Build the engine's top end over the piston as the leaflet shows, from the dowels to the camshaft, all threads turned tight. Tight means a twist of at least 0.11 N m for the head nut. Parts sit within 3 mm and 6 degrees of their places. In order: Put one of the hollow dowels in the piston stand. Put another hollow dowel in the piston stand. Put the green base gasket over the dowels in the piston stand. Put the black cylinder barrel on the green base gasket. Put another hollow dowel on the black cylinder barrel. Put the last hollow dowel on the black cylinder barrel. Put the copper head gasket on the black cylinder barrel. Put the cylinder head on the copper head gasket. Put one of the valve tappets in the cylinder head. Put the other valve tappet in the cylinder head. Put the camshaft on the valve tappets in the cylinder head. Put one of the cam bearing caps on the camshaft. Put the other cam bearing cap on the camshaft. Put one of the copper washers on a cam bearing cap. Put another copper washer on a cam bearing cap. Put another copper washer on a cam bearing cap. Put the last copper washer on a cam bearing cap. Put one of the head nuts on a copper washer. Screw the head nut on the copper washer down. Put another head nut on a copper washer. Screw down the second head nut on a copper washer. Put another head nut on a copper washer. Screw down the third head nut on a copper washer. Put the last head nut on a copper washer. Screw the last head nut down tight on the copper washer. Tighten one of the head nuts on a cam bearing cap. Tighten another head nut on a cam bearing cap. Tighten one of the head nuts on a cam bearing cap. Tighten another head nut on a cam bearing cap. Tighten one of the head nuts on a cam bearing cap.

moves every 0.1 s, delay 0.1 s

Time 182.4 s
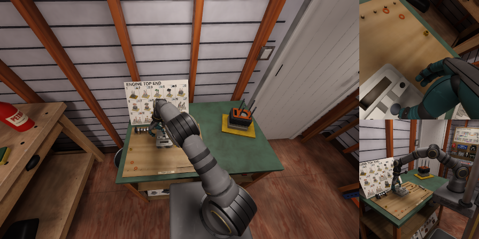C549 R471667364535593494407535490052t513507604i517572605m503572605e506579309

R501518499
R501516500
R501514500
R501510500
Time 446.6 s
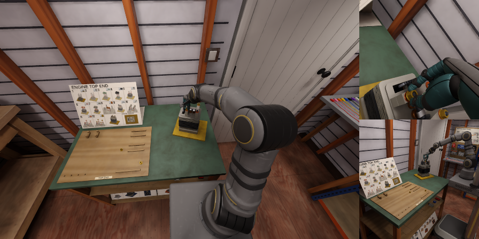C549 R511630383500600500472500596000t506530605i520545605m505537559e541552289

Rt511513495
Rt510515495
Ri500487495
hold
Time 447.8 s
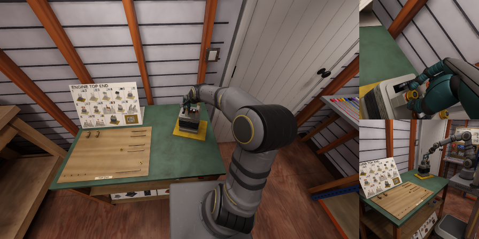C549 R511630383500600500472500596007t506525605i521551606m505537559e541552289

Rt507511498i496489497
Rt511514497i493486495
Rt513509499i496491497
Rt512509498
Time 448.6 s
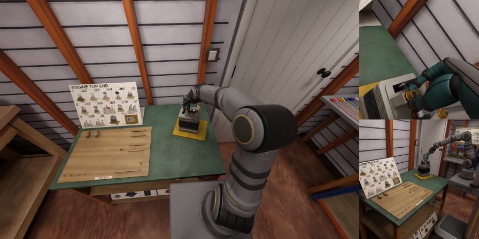C549 R511630383500600500472500596000t508529605i519546606m505537559e541552289

Rt509515494
Ri499487494
Rt508516494i499486494
Rt503499500i497502500
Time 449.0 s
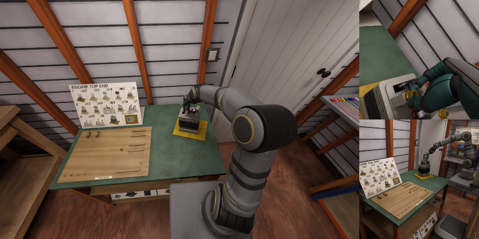C549 R511630383500600500472500596002t511528605i517547605m505537559e541552289

Rt502496500i498504500
Rt502496500i499505500
Rt498497500i502503500
Rt493500500i506501500
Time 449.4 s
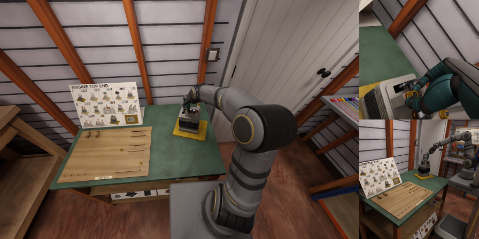C549 R511630383500600500472500596007t513525605i513551605m505537559e541552289

Rt489503500i509497500
Rt490505500i509495500
Rt497507499i504493499
Rt505510499i498490498
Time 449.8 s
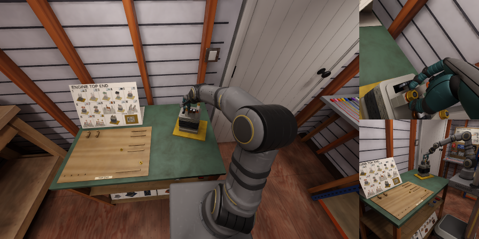C549 R511630383500600500472500596005t503526605i522550606m505537559e541552289

Rt511513497i494486495
Rt513510498i494490496
hold
hold
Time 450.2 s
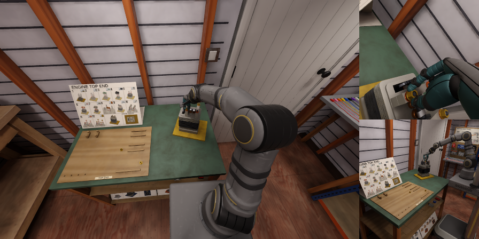C549 R511630383500600500472500596000t505531604i521543605m505537559e541552289

Rt511511497
Rt510513495
Rt510514495i498489495
Rt509515494i498488494
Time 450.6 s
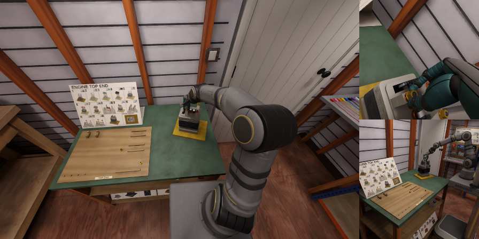C549 R511630383500600500472500596001t509528605i518546605m505537559e541552289

Ri498487494
hold
Rt503500500i498501500
Rt502498500i499503500
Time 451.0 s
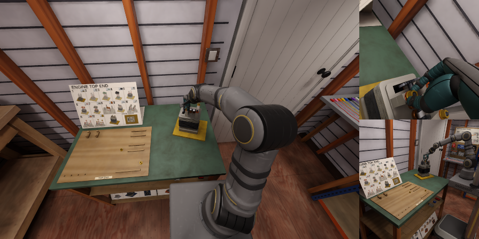C549 R511630383500600500472500596002t512528605i514548605m505537559e541552289

Rt501496500i499505500
Rt499497500i500503500
Rt495499500i505502500
Rt491502500i509498500
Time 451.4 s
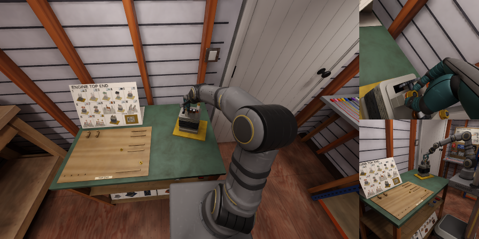C549 R511630383500600500472500596008t513524605i513552605m505537559e541552289

Rt490505500i510496500
Rt494506499i506494499
Rt501509499i500492499
Rt508512498i494488497
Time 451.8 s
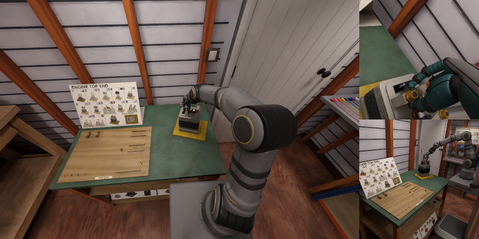C549 R511630383500600500472500596003t503528605i524549605m505537559e541552289

Rt511514497i493486495
Rt513509498i496491496
Ri497492497
Rt512510497i498491496
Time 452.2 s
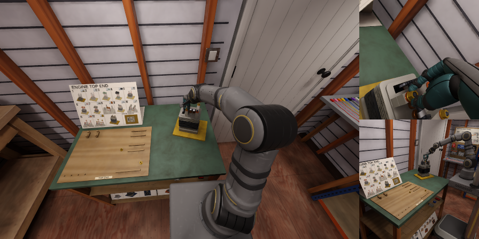C549 R511630383500600500472500596000t505530605i519545605m505537559e541552289

Rt510512496i497490495
Rt509513495i497488494
Rt509514494
Rt508515494
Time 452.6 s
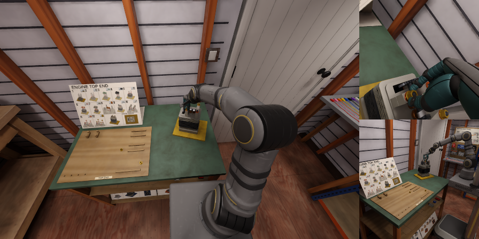C549 R511630383500600500472500596001t509528605i517547605m505537559e541552289

hold
Rt505516494
R500500500t500499500i500501500
Rt500496500i499504500
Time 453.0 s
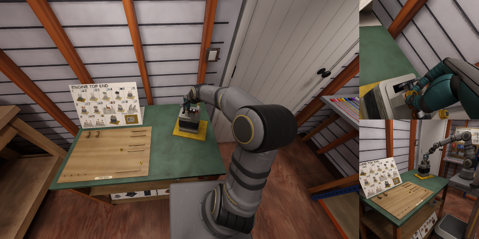C549 R511630383500600500472500596002t514528605i513548605m505537559e541552289

Rt500496500i500505500
Rt496497500i503503500
Rt492500500i507500500
Rt489504500i510496500
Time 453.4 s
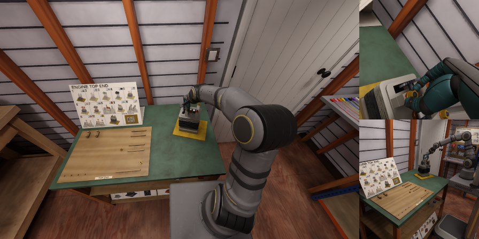C549 R511630383500600500472500596008t513524605i514553605m505537559e541552289

Rt491506500i508495500
Rt498508499i503493499
Rt506511498i496489497
Rt511513497i493486495
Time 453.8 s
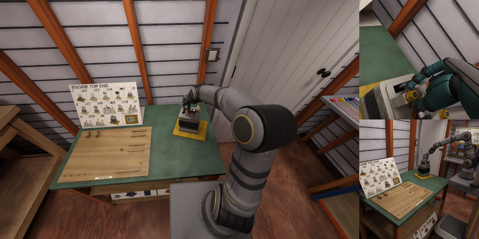C549 R511630383500600500472500596001t502529605i524548605m505537559e541552289

Rt513509499i495490497
Ri497492497
Rt512510497
Ri497490495
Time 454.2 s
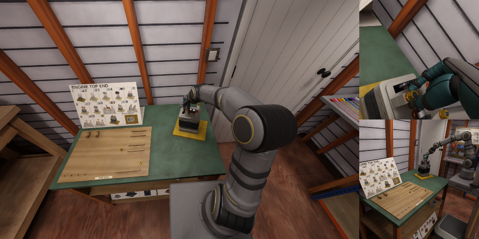C549 R511630383500600500472500596000t506530605i519545606m505537559e541552289

Rt510513495
Ri497488494
Rt510515494
hold
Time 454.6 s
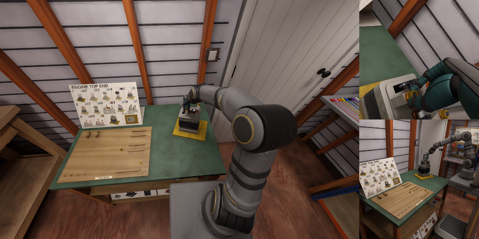C549 R511630383500600500472500596001t509528605i516547606m505537559e541552289

Rt507516494
Rt501500500i500501500
Rt500497500i500503500
Rt500496500i500505500
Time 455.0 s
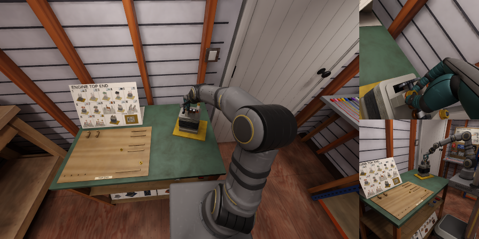C549 R511630383500600500472500596003t514528605i513549606m505537559e541552289

Rt498497499i501503499
R501500500t493499500i505501500
Rt490502500i509498500
Rt490505500i510495500
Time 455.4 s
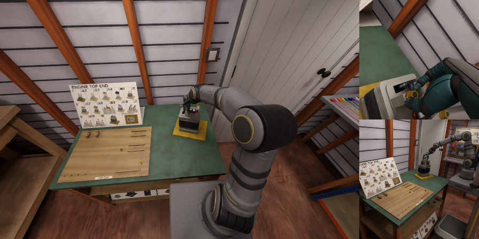C549 R511630383500600500472500596008t511524604i515552605m505537559e541552289

Rt495507500i505494500
Rt503510499i499491498
Rt510513498i494487496
Rt512513497i494486495
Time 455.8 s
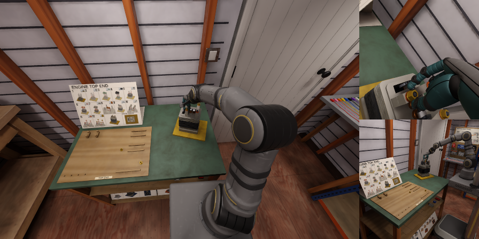C549 R511630383500600500472500596000t503530605i523546605m505537559e541552289

Rt512508498i496491497
Rt512509498i496491496
Rt511509497i495491495
Rt511511496
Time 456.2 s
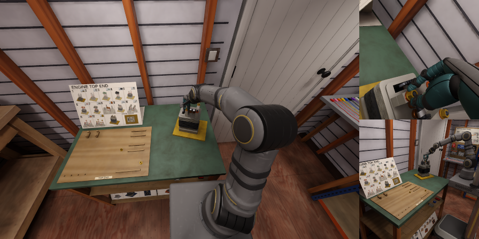C549 R511630383500600500472500596000t506531605i521544605m505537559e541552289

Rt511513495
hold
Rt509515494i498487494
hold
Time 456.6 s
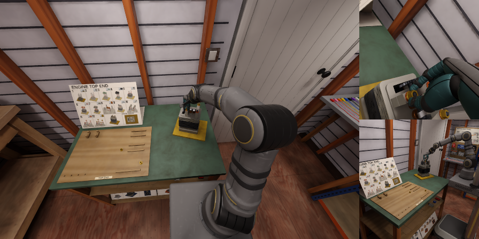C549 R511630383500600500472500596001t509529605i518547605m505537559e541552289

hold
Rt503498500i500502500
Rt501496500i499505500
Rt500496500i500505500
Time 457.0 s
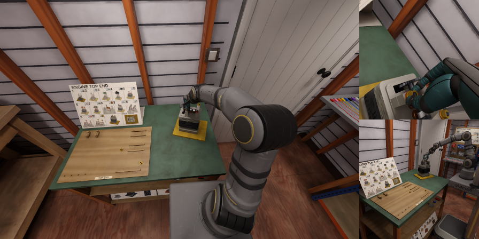C549 R511631383500600500472500596003t513527605i513549605m505537559e541552289

Rt496498500i504502500
Rt491501500i508499500
Rt489504500i510496500
Rt492506500i507495500
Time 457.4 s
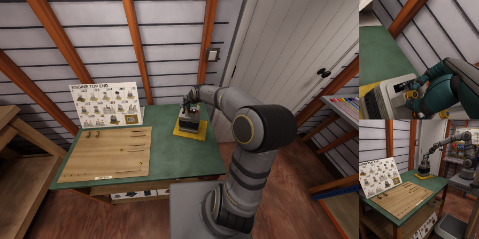C549 R511630383500600500472500596008t509524605i517552605m505537559e541552289

Rt500508499i501493499
Rt508512498i496488497
Rt512513497i494486495
Rt512509499i495491497
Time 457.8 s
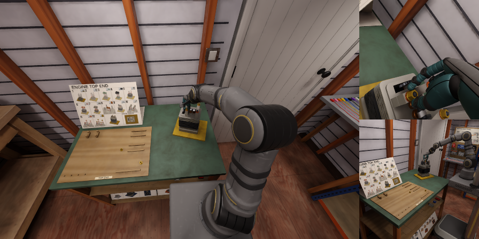C549 R511631383500600500472500596000t504531604i522544605m505537559e541552289

Rt512508498i496491496
Rt512509498
Rt511511496i497490495
Rt510513495i496489494
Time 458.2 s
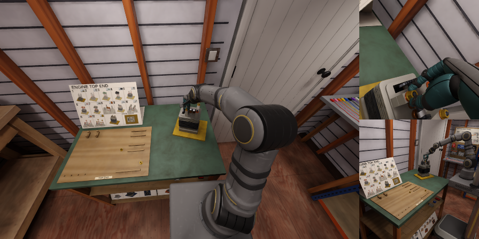C549 R511630383500600500472500596000t507529605i520545605m505537559e541552289

Rt510514495
Rt509515494
hold
Ri501486495
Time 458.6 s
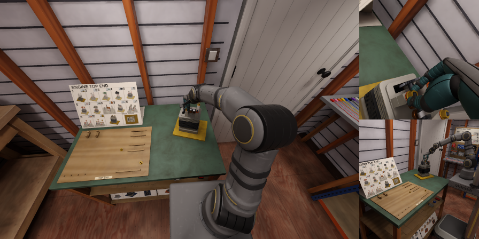C549 R511630383500600500472500596002t511528605i515548605m505537559e541552289

Rt502499500i499501500
Rt501496500i499504500
Rt500495500i499504500
Rt497497500i502503500
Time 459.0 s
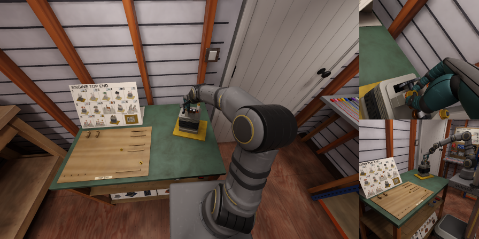C549 R511630383500600500472500596005t513526605i513550606m505537559e541552289

Rt493500500i507500500
Rt490504500i510497500
Rt490505500i509495500
Rt496507499i503494499
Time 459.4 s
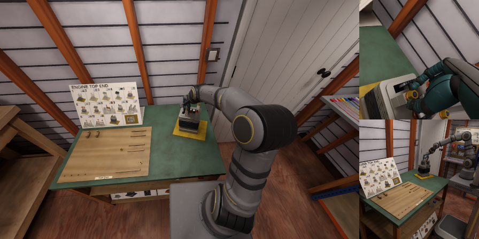C549 R511630383500600500472500596007t507525605i519552606m505537559e541552289

Rt504510499i497490498
Rt511513497i494486495
Rt513509498i495490496
hold
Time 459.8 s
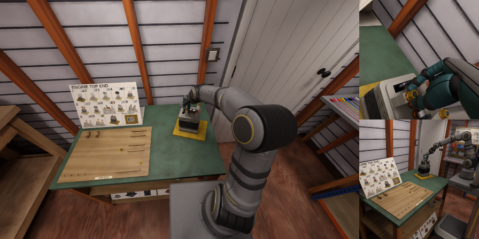C549 R511630383500600500472500596000t504532604i521544605m505537559e541552289

Rt512509498
Rt511511497
Rt510512496i497489495
Rt510513495
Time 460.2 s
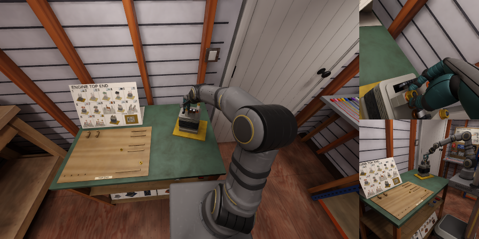C549 R511630383500600500472500596000t508529605i519546605m505537559e541552289

Rt510514494i498487494
Rt509515494i499487494
hold
R500500500t503500500i497501500
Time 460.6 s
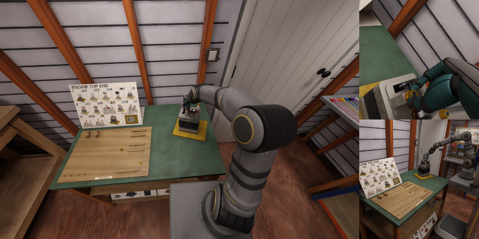C549 R511631383500600500472500596002t510528604i516547606m505537559e541552289

Rt502498500i498503500
Rt502496500i499505500
Rt500497500i501503500
Rt496498500i505502500
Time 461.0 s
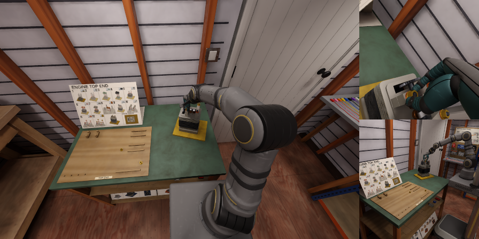C549 R511631383500600500472500596006t513526605i513551606m505537559e541552290

Rt491502500i509498500
Rt489505500i509496500
Rt493506499i506494499
Rt501509499i500492498
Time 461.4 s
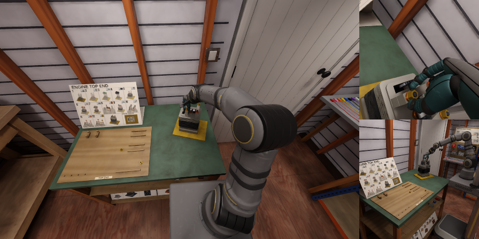C549 R511631383500600500472500596006t505526605i522551606m505537559e541552290

Rt509512498i495488496
Rt512514497i494486495
Rt512509498i495491497
hold
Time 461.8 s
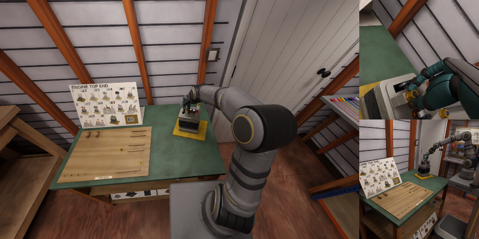C549 R511631383500600500472500596000t504532604i521543604m505537559e541552290

Rt512509498
Rt511512496i497490495
Rt511513495
Rt510515494i498488494
